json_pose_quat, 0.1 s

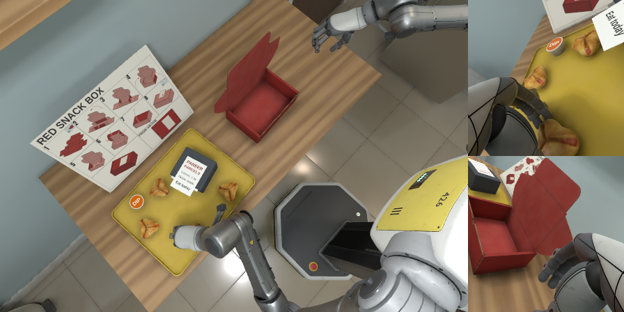R 565 -284 171, 10 10 -99, 70 70 14, 38, tips 14 24 134, 25 77 135, 6 78 135, -12 79 131. L 454 465 26, -5 5 -100, -73 -68 0, 54, tips 13 -14 134, 26 -86 135, 7 -83 136, -11 -44 63. Base. Camera 375 346 939, 18 -18 -97, -71 -71 0
{"right": {"position": [0.565, -0.284, 0.171], "rotation": [0.029, 0.381, 0.922, 0.065], "gripper": 0.038, "thumb": [0.014, 0.024, 0.134], "index": [0.025, 0.077, 0.135], "middle": [0.006, 0.078, 0.135], "ring": [-0.012, 0.079, 0.131]}, "left": {"position": [0.454, 0.465, 0.026], "rotation": [0.015, -0.917, 0.398, 0.033], "gripper": 0.054, "thumb": [0.013, -0.014, 0.134], "index": [0.026, -0.086, 0.135], "middle": [0.007, -0.083, 0.136], "ring": [-0.011, -0.044, 0.063]}, "base": [0.000, 0.000, 0.000]}

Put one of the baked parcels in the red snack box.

{"right": {"position": [0.565, -0.284, 0.172], "rotation": [0.029, 0.381, 0.922, 0.066], "index": [0.025, 0.078, 0.135]}, "left": {"position": [0.454, 0.466, 0.057], "rotation": [0.014, -0.916, 0.399, 0.033], "gripper": 0.040, "thumb": [0.014, -0.026, 0.133], "index": [0.026, -0.079, 0.135], "middle": [0.007, -0.078, 0.135], "ring": [-0.011, -0.045, 0.061]}}
